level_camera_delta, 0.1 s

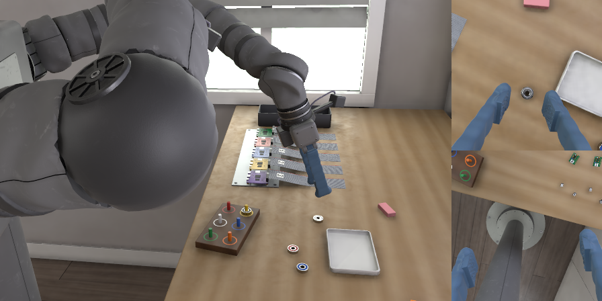R -114 267 580, 0 100 0, 28 0 -96, 124. L 184 467 837, 33 94 4, 12 0 -99, 40. Camera 560, -1 42 91, 100 3 0

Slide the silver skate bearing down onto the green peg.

R500500500500500500500 L509529496501502495500
